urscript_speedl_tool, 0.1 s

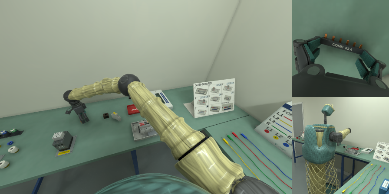R -523 651 540, 1 100 0, -62 1 78, 106. Base. Camera 675, 0 62 78, 100 0 0

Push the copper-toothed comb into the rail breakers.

speedl(in_tool([-0.002, -0.004, -0.232, 0.00, 0.00, 0.00]), a=5)
rq_move(35)
set_base([0.000, 0.000, 0.00])
